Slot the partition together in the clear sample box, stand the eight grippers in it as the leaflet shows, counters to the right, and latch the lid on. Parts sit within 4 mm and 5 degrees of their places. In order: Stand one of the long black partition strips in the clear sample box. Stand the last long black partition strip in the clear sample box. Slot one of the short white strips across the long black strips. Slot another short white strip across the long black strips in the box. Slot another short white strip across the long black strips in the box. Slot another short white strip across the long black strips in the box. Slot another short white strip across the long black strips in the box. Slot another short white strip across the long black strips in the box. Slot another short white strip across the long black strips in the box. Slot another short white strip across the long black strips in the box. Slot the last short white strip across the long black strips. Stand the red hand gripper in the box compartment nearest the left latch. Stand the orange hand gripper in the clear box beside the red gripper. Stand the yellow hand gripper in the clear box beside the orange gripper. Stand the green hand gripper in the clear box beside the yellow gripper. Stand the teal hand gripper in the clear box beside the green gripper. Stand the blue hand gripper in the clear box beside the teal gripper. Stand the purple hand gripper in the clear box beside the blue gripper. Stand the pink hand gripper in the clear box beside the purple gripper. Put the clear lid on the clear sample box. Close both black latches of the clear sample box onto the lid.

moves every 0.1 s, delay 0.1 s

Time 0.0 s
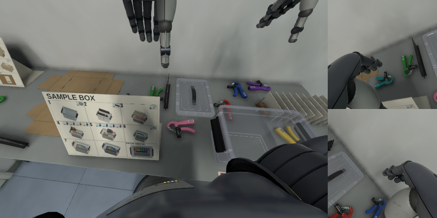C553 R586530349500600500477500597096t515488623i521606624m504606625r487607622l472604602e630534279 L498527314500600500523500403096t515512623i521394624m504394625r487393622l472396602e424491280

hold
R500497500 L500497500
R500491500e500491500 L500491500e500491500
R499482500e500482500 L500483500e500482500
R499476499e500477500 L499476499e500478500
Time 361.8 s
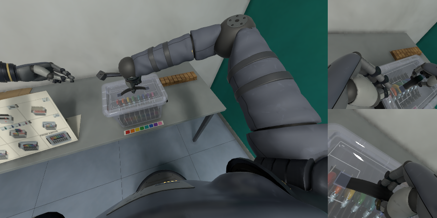C553 R460601358496600499475500597000t514539623i523556624m506551623r490543556l478542551e545529331 L404571343585552494503484401000t515458624i523450625m506450625r490459560l479460555e365562245

R501488499
R500481499501501500500
R500479499501502500500
R500481500500503501500
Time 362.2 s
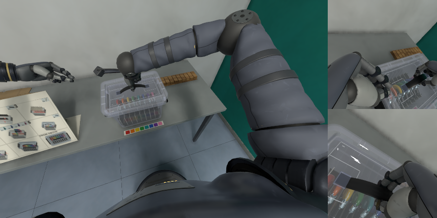C553 R460595357496600500476499597002t514538623i523557625m506551624r490543556l478542551e546525330 L404570343585552494503484401000t515458624i523450625m506450625r490459560l479460555e365562244

R501485500500504501500
R501492500
hold
R500499500
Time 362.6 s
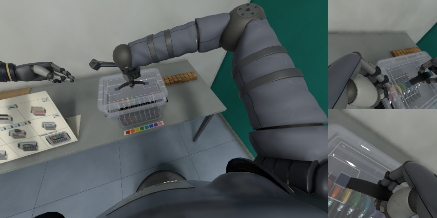C553 R460591357495600500479499598002t514538623i523557625m506551624r490543556l478542551e547524329 L404571343585552494503484401000t515458624i523450625m506450625r490459560l479460555e365562244

hold
R500500500
R500505500499500501500e500500500
R501511500498499501500
R501514500
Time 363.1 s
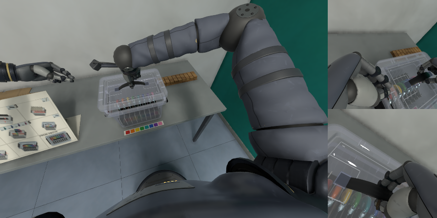C553 R460593357494600498479500598002t514538623i523557625m506551624r490543556l478542551e547524330 L404571343585552494503484401000t515458624i523450625m506450625r490459560l479460555e365562244

R501515500
R500515499
R500513500
R500511500
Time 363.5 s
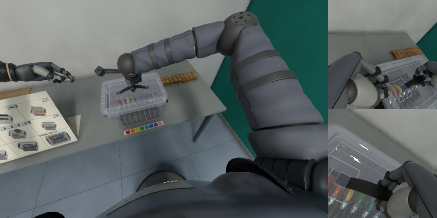C553 R460599357494600498479501598002t514538623i523557625m506551624r490543556l478542551e547527330 L404571343585552494503484401000t515458624i523450625m506450625r490459560l479460555e365562244

R500509500
R500508500
R500508499
R500508499
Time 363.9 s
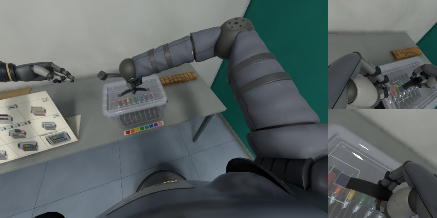C553 R460604357494600498479501598002t514538623i523557625m506551624r490543556l478542551e546531331 L404571343585552494503484401000t515458624i523450625m506450625r490459560l479460555e365562244

R500506500t502516494i499492497m499495498
R501503500e499499500
Re501498500
hold
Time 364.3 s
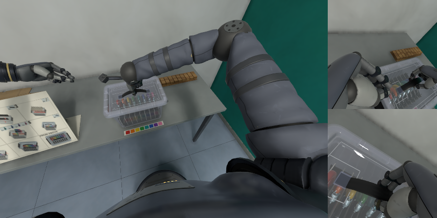C553 R460606357494600498479501598001t514538623i524557624m506552624r490543556l478542551e545531331 L404571343585552494503484401000t515458624i523450625m506450625r490459560l479460555e365562244

hold
R500501500t502512496i499494498m500496498
Rt501504499i499498500m500499500
Rt500499500i500501500m500501500
Rt500498500i500502500m500502500
Rt500497500i500503500m500503500
Rt500496500i500504500m500504500
Rt501485501i501514501m500519501r500500503l500499504
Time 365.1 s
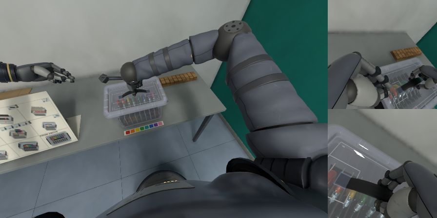C553 R460606357494600498479501598005t513536623i524559624m506554624r490543556l478542551e545532332 L404571343585552494503484401000t515458624i523450625m506450625r490459560l479460555e365562244

Rt501480501i501519501m500524501r500499504l500499503
Rt502479501i500519500m500521501r500498507l501498506
Ri499514500m500514501l500500503
R500500501t501500500i499508499m500508501r500500503l500500503
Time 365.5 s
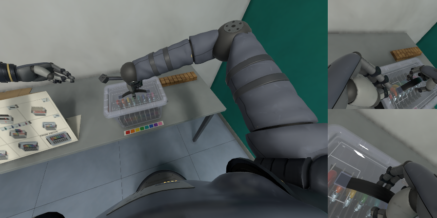C553 R460606357494600498479500598042t515518624i524576625m506574624r490542560l478540554e545531332 L404571343585552494503484401000t515458624i523450625m506450625r490459560l479460555e365562245

R500492501t500506500i500496500r500500502l500500502
R500483501t500512499i500496500m500500501r500499502l501499503
R500479500t500517498i500492500m500492499r500499500l501499500e503487497
R500481499t501521496i499492500m500487498r500500497l501500498e503488497
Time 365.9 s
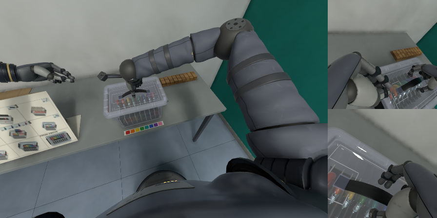C553 R460602357494600498479501598045t515520624i524579625m506581625r490541564l478540558e546530331 L404571343585552494503484401000t515458624i523450625m506450625r490459560l479460555e365562244

R500488500t500496501i500496500m500496500r500500501l500500501e502493498
Rt500495501i500498500m500499500
Rt499486503i501501501m500502502r500500502l500500502
R500500500m500501501r500500501l500500501
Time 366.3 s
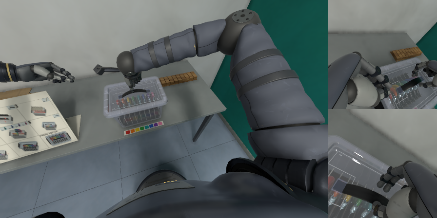C553 R460597357494600498479501598031t516527623i523573625m506573624r490540565l479539559e547526330 L404571343585552494503484401000t515458624i523450625m506450625r490459560l479460555e365562244

R502499500t500502501i500497501m500497501r500500501
R509498502500499501500t500506500i500494500m500495500
R518496506500499502500i500493500m500495500
R532493511499498503500t500506500i500493500m500495500
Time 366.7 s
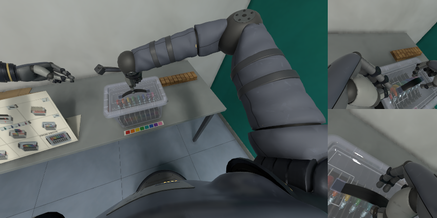C553 R462596358494600498478501598031t515525625i524571626m506571625r490540566l478539560e549526330 L404571343585552494503484401000t515458624i523450625m506450625r490459560l479460555e366562244

R542491514499497504500t500505500i500494500m500495500e550497497
R549491515499497505500i500493500m500495500e557499493
R551492515498497507500t500505500i500493500m500495500e560503489
R552495516497497510500t500505500i500493500m500495500
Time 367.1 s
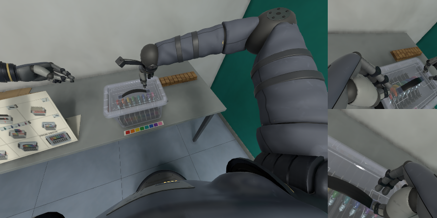C553 R478593363488599497474500597017t515531625i524563626m506565625r490540566l478539560e568526329 L404571343585552494503484401000t515458624i523450625m506450625r490459560l479460555e365562244

R551499516496498513500t500505500i500493500m500495500
R547505515495499516500t500505500i500493500m500495500
R541508513495499517500t500505500i500494500m500495500e548522477
R536511511495499517500t500505500m500495500e538520478
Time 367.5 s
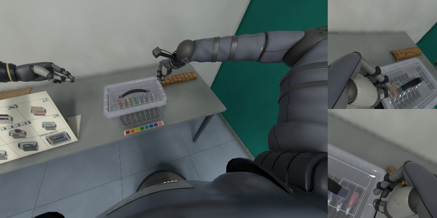C553 R501593370466594490471500596003t515537625i524554626m506558626r490540566l478539560e600535318 L404571343585552494503484401000t515458624i523450625m506450625r490459560l479460555e365562244

R531512509494500518500t499505500m500494500
R527514508494500518500t500502499m500499499
R524515508495500518500t500507497i499497498m500498498r500500499l500500499
R520517507495500518500t501512496i498495498m500496498r500500497l501500498
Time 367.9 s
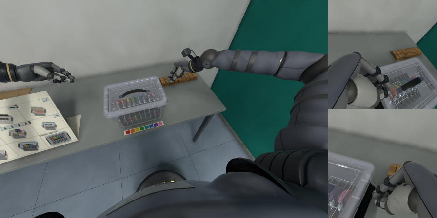C553 R512597374446582483471500596000t515541625i524550626m506553626r490540566l478539560e610543312 L404571343585552494503484401000t515458624i523450625m506450625r490459560l479460555e365562244

R516519505494500518500t501515495i498494497m500494498l501500497
R511521504494500517500t501505499i500500499m500499500r500500497l501501497
R507522502495500517500r500500497
R504523501495500518500t502504499m500501500l500500498
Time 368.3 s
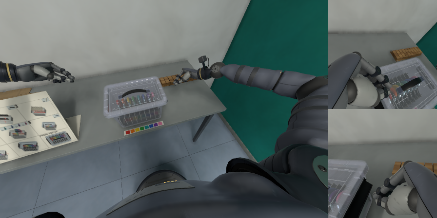C553 R519605376426563477471501596000t514543624i523548625m506552625r490540563l479539557e614557307 L404571343585552494503484401000t515458624i523450625m506450625r490459560l479460555e365562244

R503525500494500518500t501504499i500501500r500501498l500500499
R502525500494500518500m500499500r500501500e490552488
R500525500495500518500t501504498i501501500e485555486
R499527499495500518500e480553486
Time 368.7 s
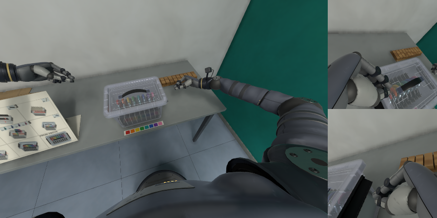C553 R519614376412540473471500596000t514542625i523548625m506553625r490541561l479540555e612577303 L404571343585552494503484401000t515458624i523450625m506450625r490459560l479460555e365562244

R497526499495500518500e475549487
R495525498495500517500t501504499e471544489
R494523498495500516500e470536491
R495517498496500512500e476526494
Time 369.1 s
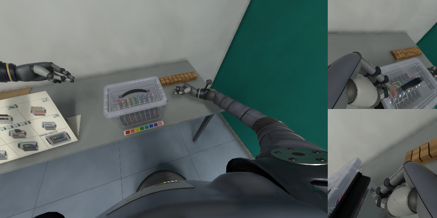C553 R518624376405513471470500596000t514541624i524548625m506552625r490541561l479540555e602598297 L404571343585552494503484401000t515458624i523450625m506450625r490459560l479460555e365562244

R496511498497501507500t501504499i500502500e484516495
R498505499499501503500m500500499l500500501e492507497
R499501499500500501500e497502500
hold
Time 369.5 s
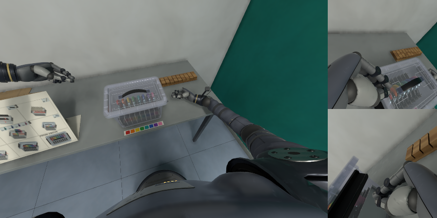C553 R517629375404500471471500596000t514541624i523548625m506552625r490541561l479540556e594606295 L404571343585552494503484401000t515458624i523450625m506450625r490459560l479460555e365562244

Rm500499500
Rl500500499
Rr500500499
L501501500500498500500
L501505502501495499500
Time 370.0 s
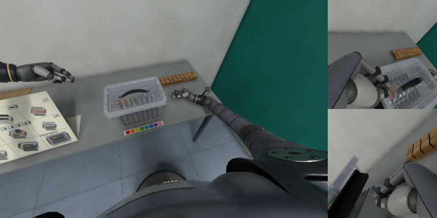C553 R517629375404500471471500596000t514541624i523548625m506552625r490541561l478540555e594606295 L404571343585552494503484401000t515458624i523450625m506450625r490459560l479460555e365562244

L502511504502491498500
Rt501504498 L503516505502487497500
L504521506503484496500
L505523506504482496500
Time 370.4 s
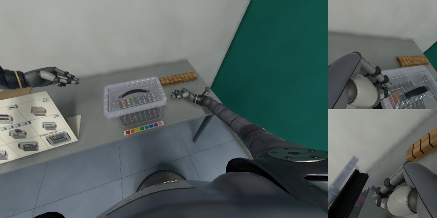C553 R517629375404500471471500596000t514541624i523548625m506552625r490541561l478540555e594606295 L405576346587549509518486403000t515458624i523450625m506450625r490459560l479460555e365563239

L504524505505482496500
L503525504505482495500
L502526502505483495500
L500525500506486496500
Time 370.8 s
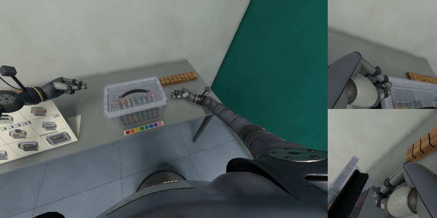C553 R517629375404500471471500596000t514541624i523548625m506552625r490541561l478540555e594606295 L407587349584542535542490410000t515458624i523450625m506450625r490459560l479460555e364564231

L499524499506488496500e499497494
L500522497506491496500e499499496
L501518497506494496500e502515494
L500518497504495496500e506532491
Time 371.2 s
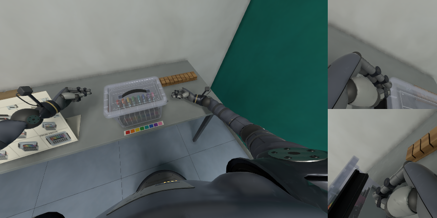C553 R517629375404500471471500596000t514541624i523548625m506552625r490541561l478540555e594606295 L407597349579531552556495417000t515458624i523450625m506450625r490459560l479460555e364566228

L499519497504495496500e510537489
R500500500 L498519496505495497500
L498527495506497495500
L499542492509500492500e508519500
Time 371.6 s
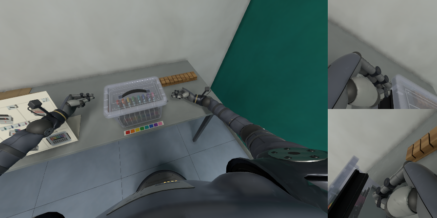C553 R517629375404500471471500596000t514541624i523548625m506552625r490541561l478540555e594606295 L406604347578524558561497420000t515458624i523450625m506450625r490459560l479460555e367578224

L501550490511504490500e506514511
L503548490509509490500e506513519
Ri501502500 L504538492506511492500
L504525494504509494500
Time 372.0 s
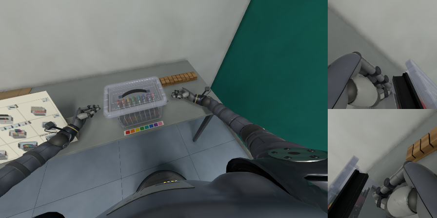C553 R517629375404500471471500596000t514541624i523548625m506552625r490541561l478540555e594606295 L407624343585505553553500415000t515458624i523450625m506450625r490459560l479460555e370585227

L502513496502505497500
L501505498
L501501499500501500500
L500500500
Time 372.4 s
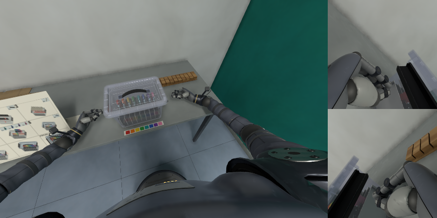C553 R517629375404500471471500596000t514541624i524548625m506552625r490541561l478540555e594606295 L409629341588500547547500412000t515458624i523450625m506450625r490459560l479460555e372588232

hold
hold
R492500498 L508500503500502500500
R483500495e492509495 L517500507500504500500
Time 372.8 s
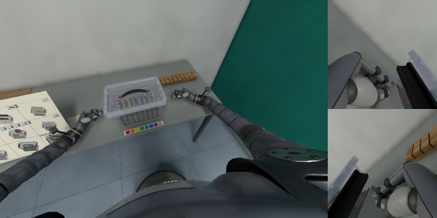C553 R516629375404500471471500596000t514541624i524548625m506552625r490541561l478540555e594606295 L409629342589500547547500411000t515458624i523450625m506450625r490459560l479460555e372588232

R477500493e488513493 L523500509500505500500
R475499493e487513493 L524499509500506500500
R474499492e487512494 L519497508500506500500
R475499492e487511495 L510495505500504500500
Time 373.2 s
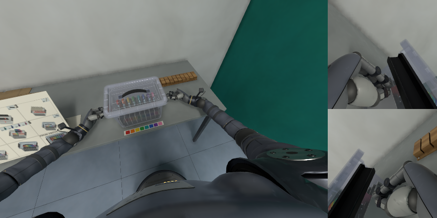C553 R505629372404500471471500596000t514541624i524548625m506552625r490541561l478540555e588612292 L419629345592500538538500408000t515458624i523450625m506450625r490459560l479460555e374590238

R483497494 L499491500500502501500
R494493498 L490489496
R505491501500501499500 L486486495499499502500
R512489503501503499500 L488483496498497504500
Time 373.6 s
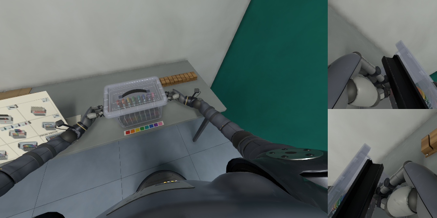C553 R501627371404501472472500596000t514541624i524548625m506552625r490541561l478540555e588613291 L416625344593502537537500407000t515458624i523450625m506450625r490459560l479460555e372586237

R514485503501506498500 L492481496498493505500
R512483501501508496500 L494480496497490506500
R509482500501510494500 L496481496496489508500
R507482500501511493500 L499482497496490508500
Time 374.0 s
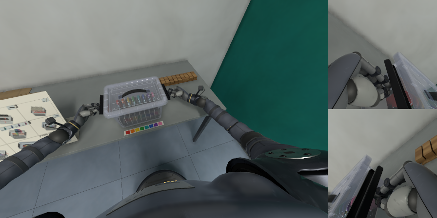C553 R506621372402505481481500598000t514541624i524548625m506552625r490541561l478540555e594610289 L413617344588511547547500412000t515458624i523450625m506450625r490459560l479460555e369582231

R504482499501511492500 L501486498496492506500
R502482498501510491500 L501490498497495504500
R500485498501508493500 L501495499499498502500
R501490499500505495500
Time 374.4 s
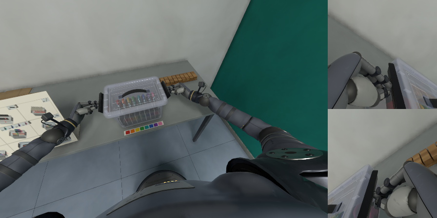C553 R507613372402518498498500600000t514541624i524548625m506552625r490541561l478540555e609596291 L413612343581521555556500417000t515458624i523450625m506450625r490459560l479460555e370584222

L500500500500500500500
R501499500500501499500
L500500500
hold
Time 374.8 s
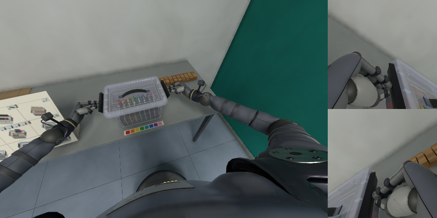C553 R508612372402521500500500600000t514541624i524548625m506552625r490541561l478540555e611592293 L413612343581521555556500417000t515458624i523450625m506450625r490459560l479460555e370584222

hold
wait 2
R499501500
hold
hold
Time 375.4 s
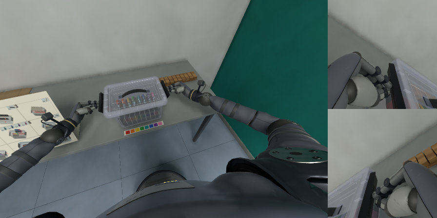C553 R507613372402521500500500600000t514541624i524548625m506552625r490541561l478540555e611592293 L413612343581521555556500417000t515458624i523450625m506450625r490459560l479460555e370584222

hold
R499497500500500499500 L501497500499500501500
R499494499500500498500 L502495500498500503500
R498492499500500497500 L503494501498500503500
R498494499500500497500 L503494501499500503500
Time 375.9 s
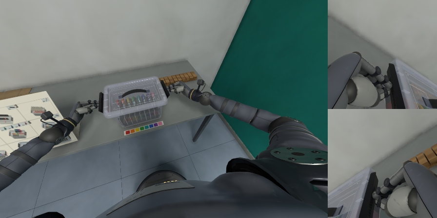C553 R507611372403523500500500600000t514541624i524548625m506552625r490541561l478540555e612586297 L413611343580524554556500417000t515458624i523450625m506450625r490459560l479460555e370584222

R498496499 L503496501
R498499499500500499500 L504499500
R497499499 L504500501
R496499499 L504500501
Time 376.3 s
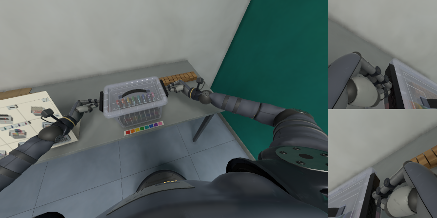C553 R506610371403525500500500600000t514541624i524548625m506552625r490541561l478540555e613582299 L415610344580526554556501417000t515458624i523450625m506450625r490459560l479460555e370585222

R496500499 L503500501
R496500498 L503500501t501494498i499503499m500503499l500500501
L503500501t502488495i498507497m499506497r500499500l500499500
Rt501509497i500499499m500497498 Lt502481492i497510496m499509495r500499498l500499499
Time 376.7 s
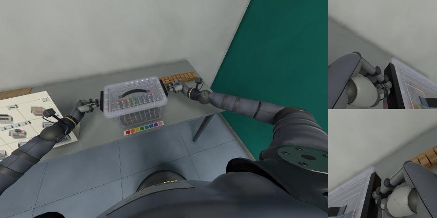C553 R505610371403525500500500600000t514542623i524548625m506552625r490541561l478540555e613581300 L416610344580526554556501417000t515458624i523449625m506450625r490459560l479460555e371586222

Rt502516494i498495497m499494496r499500499l501501499 Ll500499498
Rt503519493i498494497m499492496r499501498l501501498 Lr500499497l500499498
Ri498494497r500501497 L502500500499500500500l500499498
R498500499t504518493l500500498 L503500500r500499498l500499498
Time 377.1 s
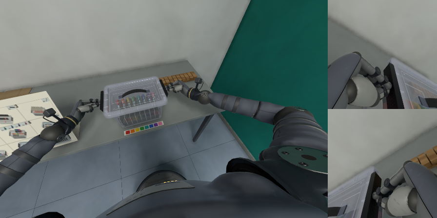C553 R505610371403525500500500600000t513544623i523547624m506552624r490542559l479541554e613581300 L416610344580526554556501417000t515456623i522450625m506451625r490458558l478459553e371587222

R497500499t504518493i497494497r500501497l500500498 L504500500r500499498
R496499498t504516494i498496498m500494497l500501498 L505501501
R495500498t504515494l500501499 L505501501
R495501498t504517493i499495497m500493496 L506501501
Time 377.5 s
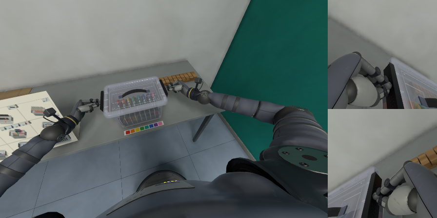C553 R504610371403526500501500600000t513545623i523546624m506552625r490543556l478541551e613581300 L416610344580526555557500418000t515456623i522450625m506451625r490457556l478458551e372587222

R494501497t504515494i499496498m500494497 L507501502
R493500497t504513495i499497498r500500501 L508501502
R492500496500499500500m499495497 L509501502
Rt504513495m499493497l500499501 L509501502499502499500
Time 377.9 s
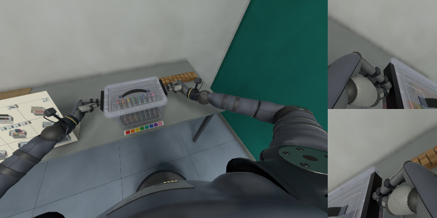C553 R504610371403526501501500600000t513545623i523546624m506553625r490543557l478542551e612580301 L416610344579526555557500418000t515456623i522450625m506451625r490457556l478458551e372588222

hold
R493501498500499500500t504515494i498496498m500492496 L509501502500501500500
Rt504514495m500493497l501500500
hold
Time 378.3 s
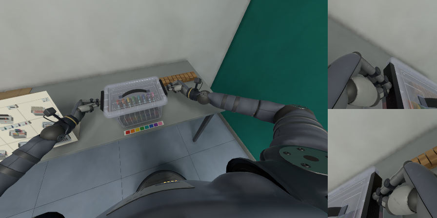C553 R504610371403526501501500600000t512546623i523546624m506553625r490543557l478541552e612580301 L417610344580526554556500417000t515455623i523449626m506450625r490457556l478458551e372587222

Rt505516494m499492496 L506501502
R496501498t505515494r500500499 L504501501
R499501499m500492496 L501502500
R503502501500499502500i499495497 L497502499500501499500
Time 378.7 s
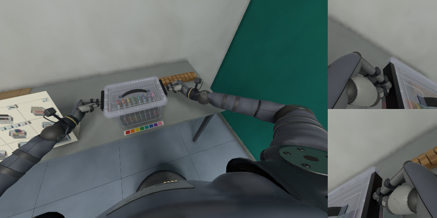C553 R504610371403526501501500600000t512546623i522547624m505553625r490543557l479541552e612580301 L417610344580526554556500417000t515455623i523449626m506450625r490457556l478458551e371587222

R507502502500499503500l500501499 L493502498501500498500
R511503503500500505500t504513495i499496498m499493497 L488503497503500496500
R513504504500500508500t503510496i499498499m499495497r500500501l500500501 L487505496505500493500t502485494m499508496
R515507505500500509500 L484506496506500492500
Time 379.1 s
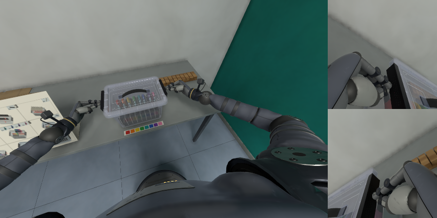C553 R507611372402520499499500600000t513545623i523546624m506553625r490543556l478542551e612588295 L413611343581520554555499417000t515455623i523449626m506451625r490457556l478458551e369583222

R518509507500501511500t503511496m500494497 L482508495506500491500
R519508507500501513500t504515494i498496498m500493497 L482508494506500490500i499509496
R515507504500501510500r500500499l500500499 L487507495505500492500t502485494m500507496
R509503503500500506500t503507498i500500499m500497499r499501498l500501498e489512492 L493504498504500495500i498509496
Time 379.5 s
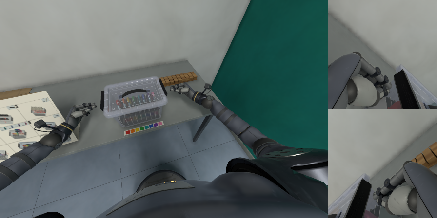C553 R514614374400504500500500600000t512545623i522546624m506553625r490543558l478541553e602609282 L406614341583504555555499417000t515455623i524450625m505451625r490457556l478458551e368580223

R504500502500500503500t502501500i502503501m500499500e496504498 L497502499t501490495i498506497m500505497r500499499l500500499
Rm500500499r500500501l501500501e499501500 Lt501499499i499502500m500501500r500499498l500499498
Rt502501499m500500499r500498503l501499503 Lt501500499i500501500m499500500r500500501l501501500
Rt501501499i501503501r500498505l501498504 Lr500501503l501501502
